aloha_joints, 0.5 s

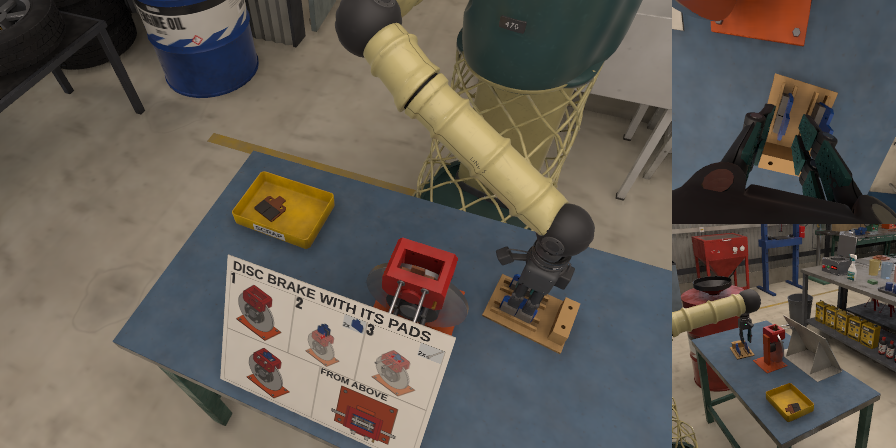R joints 97 -5 65 82 -78 -66 -9, 670 289 100, -1 0 -100, -100 -4 1, 34. Torso joints 688. Base. Camera 1232 271 976, -46 -38 -80, -57 82 -6
[1.692, -0.088, 1.132, 1.434, -1.369, -1.152, -0.158, 0.30, 0.688, 0.000, 0.000, 0.000]

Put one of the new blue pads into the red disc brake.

[1.681, -0.094, 1.116, 1.428, -1.377, -1.135, -0.161, 0.30, 0.688, 0.000, 0.000, 0.000]
